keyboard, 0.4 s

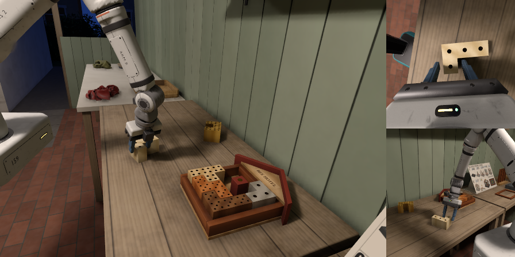R -176 404 743, -25 91 32, 79 0 61, 55. Camera 459, 2 40 92, 100 -4 0

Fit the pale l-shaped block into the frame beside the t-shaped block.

> x30
